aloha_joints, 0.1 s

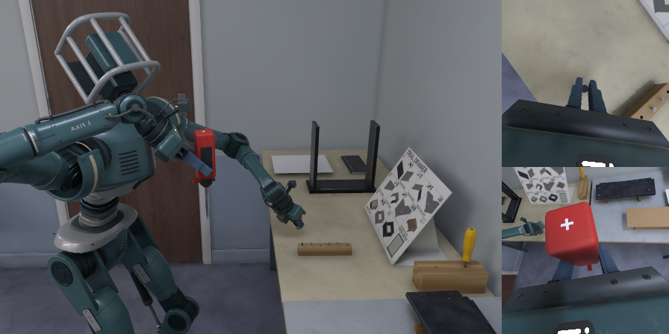R joints 154 66 -122 124 109 -57 22, 429 -191 458, 58 42 -70, 58 -81 0, 42. L joints 57 43 -80 89 -149 91 114, 526 347 51, 28 55 -79, 90 -44 1, 12. Torso joints 402. Base. Camera 860 -1047 829, -32 87 -36, 94 34 -1
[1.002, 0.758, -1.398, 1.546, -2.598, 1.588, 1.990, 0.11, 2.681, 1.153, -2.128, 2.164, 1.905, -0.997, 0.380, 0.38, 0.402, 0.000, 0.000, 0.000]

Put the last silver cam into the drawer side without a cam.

[0.996, 0.781, -1.324, 1.568, -2.530, 1.567, 2.052, 0.00, 2.683, 1.154, -2.127, 2.164, 1.905, -0.998, 0.380, 0.29, 0.402, 0.000, 0.000, 0.000]
